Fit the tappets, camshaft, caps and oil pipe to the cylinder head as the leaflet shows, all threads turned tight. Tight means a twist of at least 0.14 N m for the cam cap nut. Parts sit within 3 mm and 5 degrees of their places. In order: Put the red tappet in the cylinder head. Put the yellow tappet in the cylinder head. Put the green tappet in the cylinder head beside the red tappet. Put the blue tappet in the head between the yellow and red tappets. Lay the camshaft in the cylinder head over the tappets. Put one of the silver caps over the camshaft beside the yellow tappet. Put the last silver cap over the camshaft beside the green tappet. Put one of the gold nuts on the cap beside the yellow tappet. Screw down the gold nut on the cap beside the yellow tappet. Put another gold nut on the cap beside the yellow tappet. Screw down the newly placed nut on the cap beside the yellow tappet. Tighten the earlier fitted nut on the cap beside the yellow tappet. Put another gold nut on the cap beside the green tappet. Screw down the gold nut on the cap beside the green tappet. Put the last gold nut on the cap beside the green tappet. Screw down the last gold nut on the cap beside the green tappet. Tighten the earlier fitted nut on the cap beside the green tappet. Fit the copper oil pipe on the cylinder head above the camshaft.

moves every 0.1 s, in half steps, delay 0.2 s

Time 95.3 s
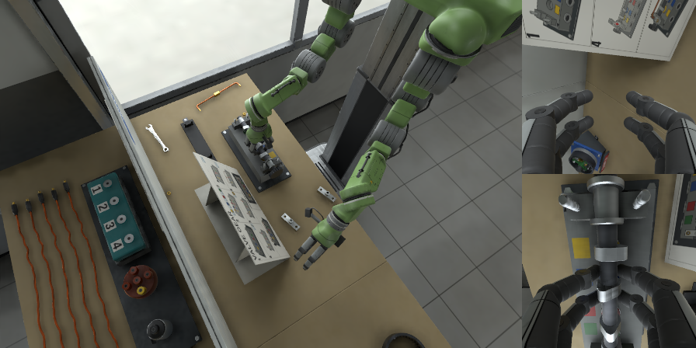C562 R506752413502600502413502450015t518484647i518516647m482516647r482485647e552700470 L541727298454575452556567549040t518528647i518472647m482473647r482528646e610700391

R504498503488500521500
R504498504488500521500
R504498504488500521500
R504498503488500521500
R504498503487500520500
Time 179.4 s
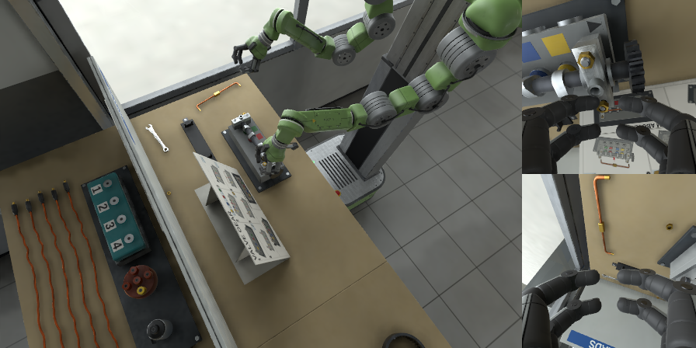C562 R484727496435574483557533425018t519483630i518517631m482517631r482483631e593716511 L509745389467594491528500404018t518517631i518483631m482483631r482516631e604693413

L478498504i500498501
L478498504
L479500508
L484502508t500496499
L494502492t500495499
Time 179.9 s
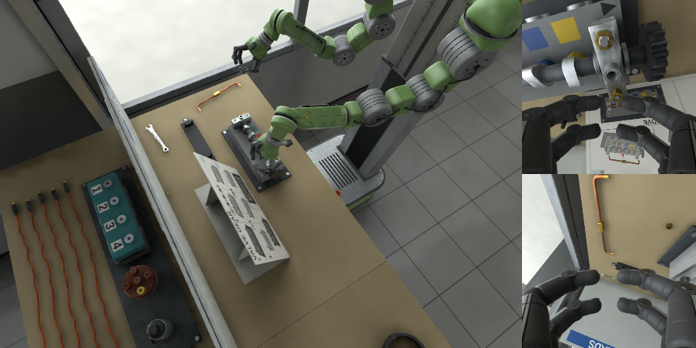C562 R484727496435574483557533425018t519483630i518517631m482517631r482483631e593716511 L504745390467594491528500404021t518520632i518484630m482483631r482516631e600691414

L503500474
L507498474
Lt500501500
hold
Lt500502500
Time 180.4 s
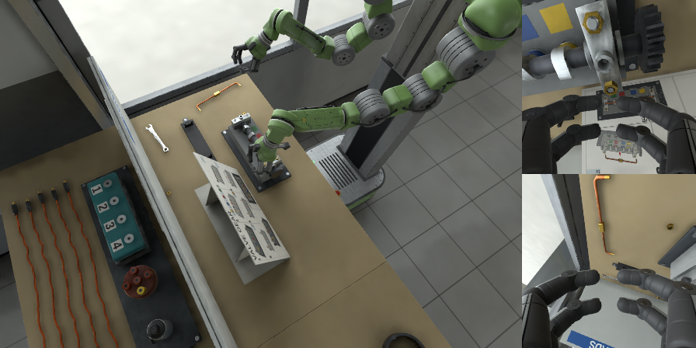C562 R484727496435574483557533425018t519483630i518517631m482517631r482483631e593716511 L502745387467594491527500404016t518515630i518484631m482483631r482516631e598690412

L502498499
L505500493
L511500486
L518500487
L523498493
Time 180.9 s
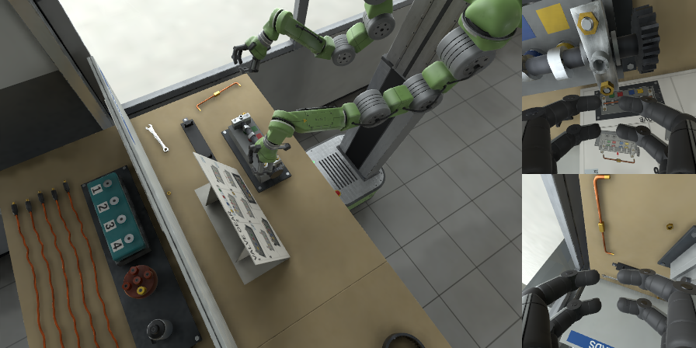C562 R484727496435574483557533425018t519483630i518517631m482517631r482483631e593716511 L503746386467594491528500404018t518517630i518484631m482483631r482516631e598690412

L526498498
L528502502
L530506503i500504498
L527504505i500507498
L512504516i500507497
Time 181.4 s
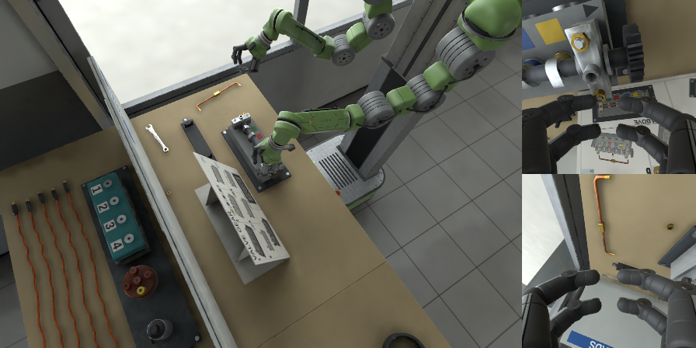C562 R484727496435574483557533425018t519483630i518517631m482517631r482483631e593716511 L507745386467594491528501404023t518517630i518478632m482483631r482516631e602692412

L495502530i500508497
L482500527i500503499
L478498515i500499501
L480498505
L479496504t500498500
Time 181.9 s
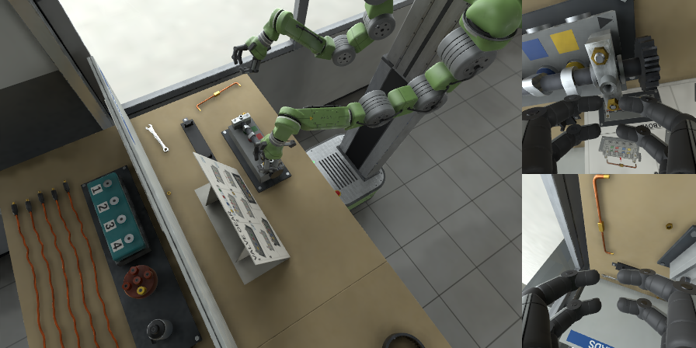C562 R484727496435574483557533425018t519483630i518517631m482517631r482483631e593716511 L507746390467594491528500404017t518518631i518485630m482483631r482516631e603693415

L479498506
L482500504t500496499
L496502484t500495499
L512500461
L523498462t500499500
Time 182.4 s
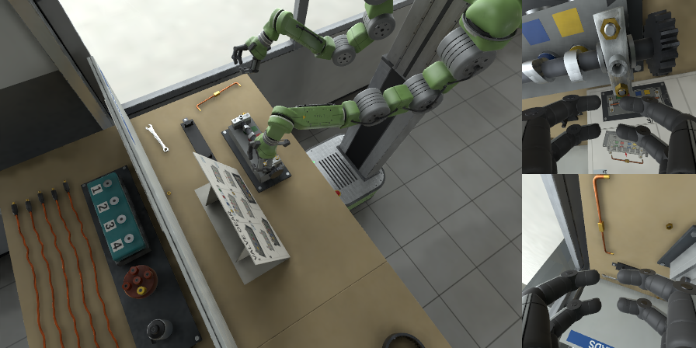C562 R484727496435574483557533425018t519483630i518517631m482517631r482483631e593716511 L502745391467594491527500404018t518517631i518483631m482483631r482516631e598690414

L527498482t500501500
L525500496t500502500
L527502500
L530506503i500504498
L527506505i500507497
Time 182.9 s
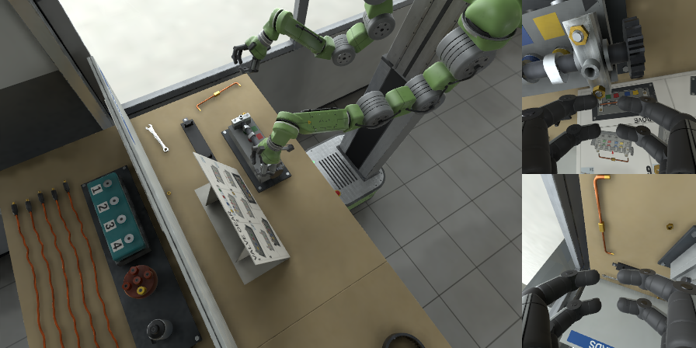C562 R484727496435574483557533425018t519483630i518517631m482517631r482483631e593716511 L505745385466594491528501404022t518517630i518479632m482483631r482516631e601691412

L512504519i500508497
L495502531i500508497
L484500526i500504498
L479498512i500499500
L479498504i500498501
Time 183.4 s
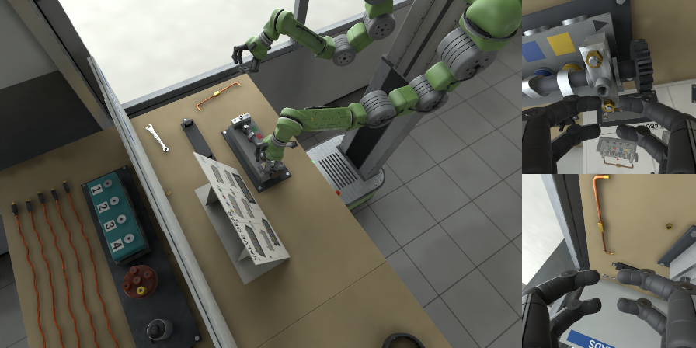C562 R484727496435574483557533425018t519483630i518517631m482517631r482483631e593716511 L508746390467594491528500404016t518517630i518485630m482483631r482516631e604693414

L478498504
L481500507t500497500
L485500505
L498500483t500496499
L512500461t500497499
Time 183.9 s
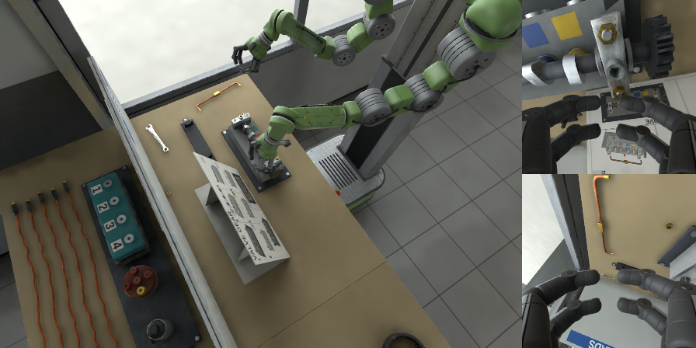C562 R484727496435574483557533425018t519483630i518517631m482517631r482483631e593716511 L503745391467594491527500404019t518519631i518484630m482483631r482516631e599690414

L522498462
L527498482t500501500
L527500496
L527504500
L531508505
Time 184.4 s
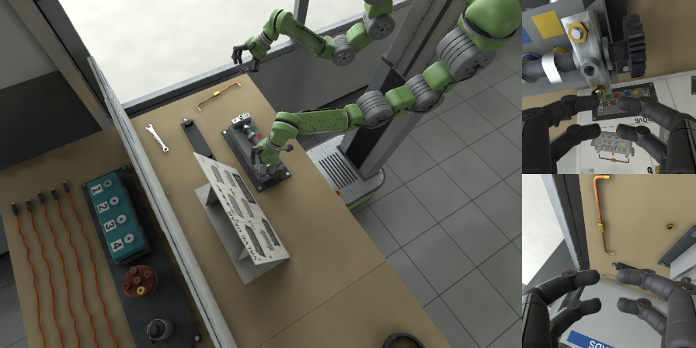C562 R484727496435574483557533425018t519483630i518517631m482517631r482483631e593716511 L505745385466594491528501404019t518516630i518481632m482483631r482516631e600691412

L528504506i500507498
L513504518i500508498
R503498496 L495502531i500508497e493506513
L484500526i500504498
L478498513i500499500
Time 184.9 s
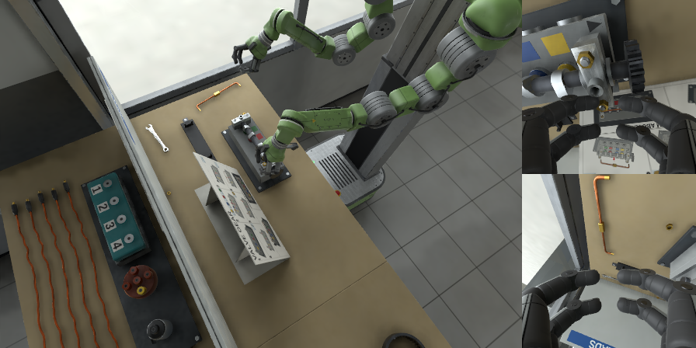C562 R484727496435574483557533425018t519483630i518517631m482517631r482483631e593716511 L509746388467594491528500404018t518517630i518483631m482483631r482516631e604693413

L478496504
L480498505
L481500507
L485502505t500496499
L496502482
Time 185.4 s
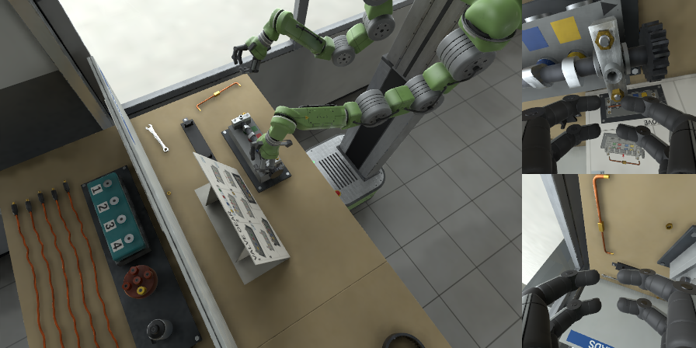C562 R484727496435574483557533425018t519483630i518517631m482517631r482483631e593716511 L504745390467594491528500404020t518520631i518484630m482483631r482516631e600691414

L511502459t500496499
L522498462t500499500
L527498482t500501500
L528498497
L528502502
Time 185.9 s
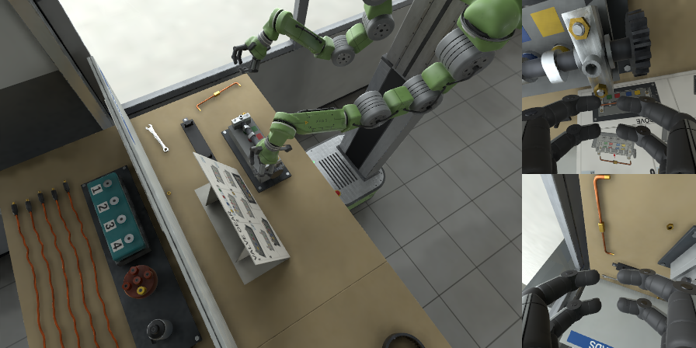C562 R484727496435574483557533425018t519483630i518517631m482517631r482483631e593716511 L504746385467594491528500404017t518515630i518483631m482483631r482516631e599691412

L531508505i500504498
L527504505i500507498
L514504511i500508497
L500500518i500508497
L495498516i500504498
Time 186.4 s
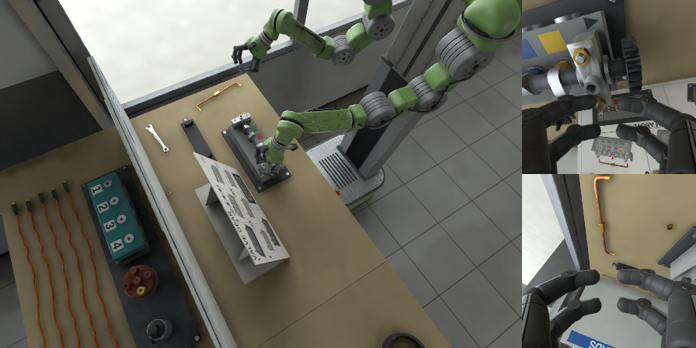C562 R484727496435574483557533425018t519483630i518517631m482517631r482483631e593716511 L509746387467594491528500404020t518517630i518481631m482483631r482516631e604694413

Li500499500
Li500498501
hold
hold
hold
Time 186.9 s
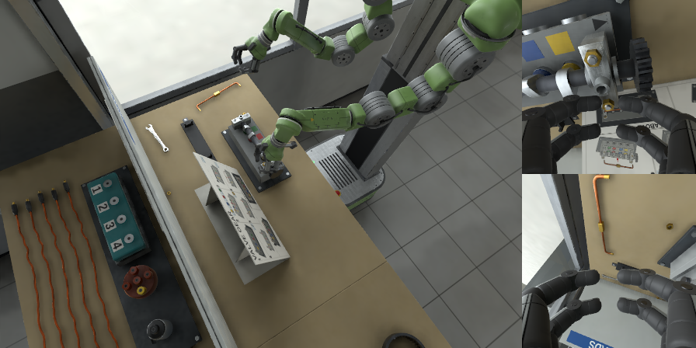C562 R484727496435574483557533425018t519483630i518517631m482517631r482483631e593716511 L508746389467594491528500404017t518517630i518484630m482483631r482516631e604693414

L501500506
L495502513
L490502512
L485498505
L479498504
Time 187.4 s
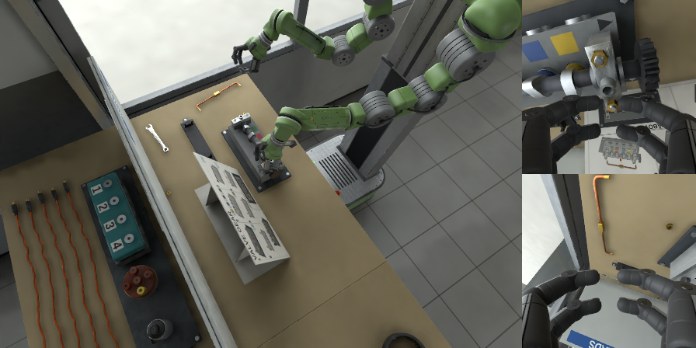C562 R484727496435574483557533425018t519483630i518517631m482517631r482483631e593716511 L508746391467594491528500404018t518517630i518484630m482483631r482516631e603693415

L475498504
L477498507t500497499
L483502506t500496499
L498502483t500495499
L514500460
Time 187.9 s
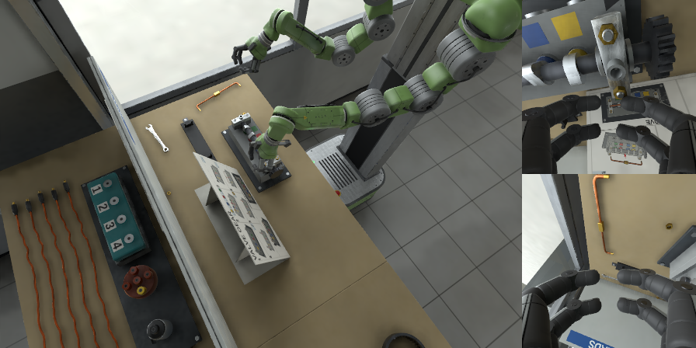C562 R484727496435574483557533425018t519483630i518517631m482517631r482483631e593716511 L502746391467594491527500404020t518519631i518484630m482483631r482516631e599691414

L522498462
L525498483t500501500
L525498496
L527502500
L528506502t500501500
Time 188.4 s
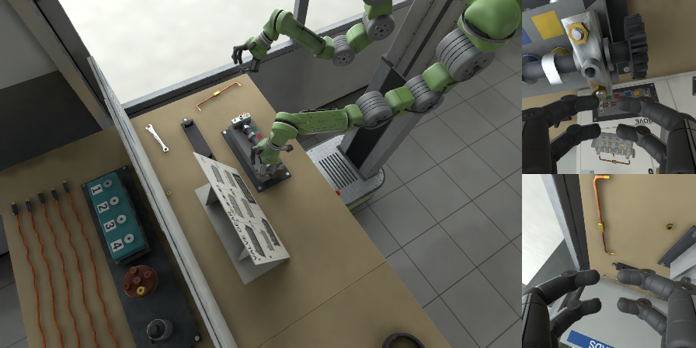C562 R484727496435574483557533425018t519483630i518517631m482517631r482483631e593716511 L505745385466594491528501404019t518515630i518481631m482483631r482516631e600691412

L525504505i500506498
L513504518i500507498
L497502530i500507498
L484498526i500503499
L478498513i500499500
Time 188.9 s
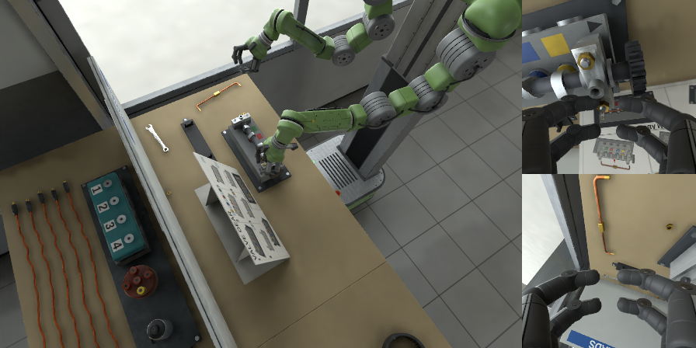C562 R484727496435574483557533425018t519483630i518517631m482517631r482483631e593716511 L509746388467594491528500404018t518517630i518483631m482483631r482516631e604694414

L478498504
L478498504t500498500
L479498508
L483502506t500496499
L496502484
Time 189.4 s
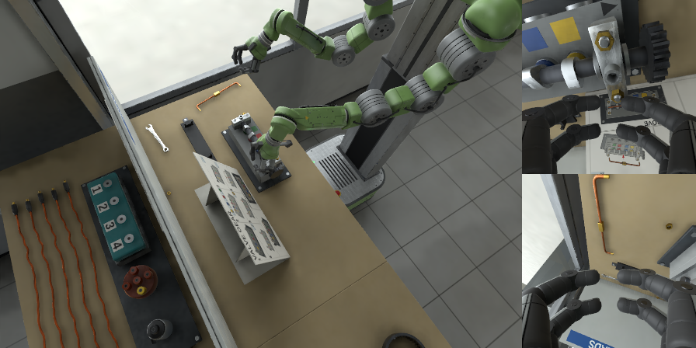C562 R484727496435574483557533425018t519483630i518517631m482517631r482483631e593716511 L503746391467594491527500404021t519520631i518483630m482483631r482516631e599691414

L512500461t500496499
L522498462t500499500
L526498480t500501500
L527500496
L527502500
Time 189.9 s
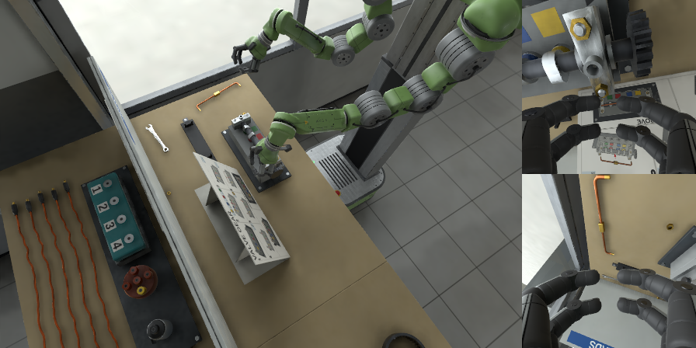C562 R484727496435574483557533425018t519483630i518517631m482517631r482483631e593716511 L504746385467594491528500404017t518515630i518482631m482483631r482516631e599691412

L529506504i500505498
L525502505i500507498
L512502519i500508498
L495502531i500508498
L484500526i500504499
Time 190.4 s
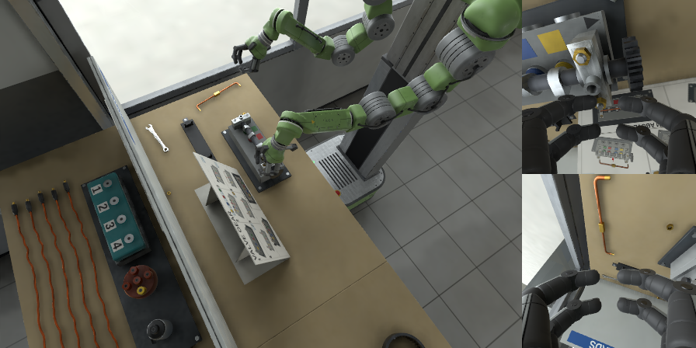C562 R484727496435574483557533425018t519483630i518517631m482517631r482483631e593716511 L509746387467594491528500404021t518517630i518480632m482483631r482516631e604693413

L479498512i500499500
L478498504
L478498504t500498500
L479500508
L485500505t500496499i500499500
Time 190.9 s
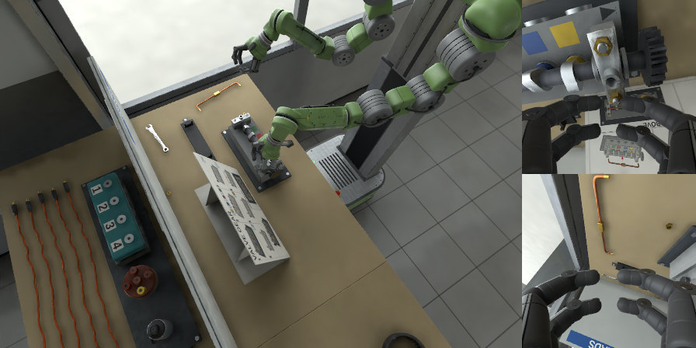C562 R484727496435574483557533425018t519483630i518517631m482517631r482483631e593716511 L505746390467594491528500404020t519520631i518484630m482483631r482516631e601692414

L498502483t500496499
L512500461t500496499
L522498462t500499500
L527496482t500501500
L527500496
